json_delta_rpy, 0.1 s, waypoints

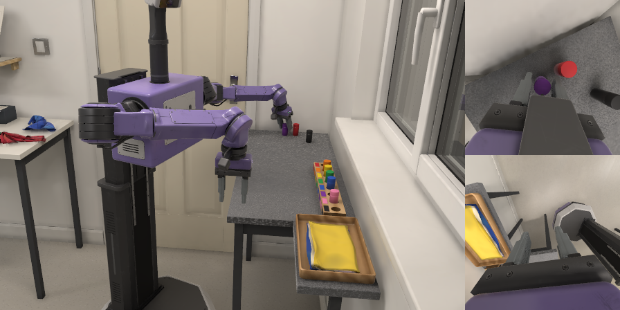R 445 -239 972, 0 0 -100, -94 -33 0, 50. L 225 853 847, 12 42 -90, 96 -27 0, 42. Base. Camera 909 -1235 1515, -40 85 -36, 90 43 2

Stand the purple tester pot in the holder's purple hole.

{"right": {"position": {"x": 0.9, "y": -0.1, "z": -0.3}, "rotation": {"roll": 0.2, "pitch": -0.5, "yaw": 0.1}}, "left": {"position": {"x": 0.1, "y": -0.2, "z": 0.2}, "grip": 0.40}, "base": {"forward": -0.4, "left": 0.0, "turn_left": 0.0}}
